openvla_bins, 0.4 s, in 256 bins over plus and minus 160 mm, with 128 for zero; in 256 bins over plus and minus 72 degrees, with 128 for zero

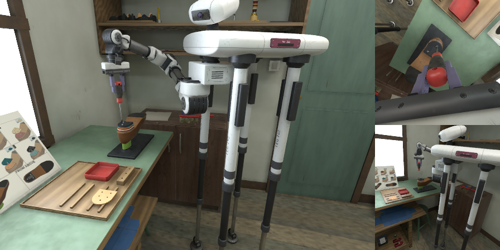R -322 -166 969, -2 93 36, -77 22 -60, 31. Base. Camera 521, 2 -94 -35

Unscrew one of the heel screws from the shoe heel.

131 128 129 127 213 161 50 128 128 128
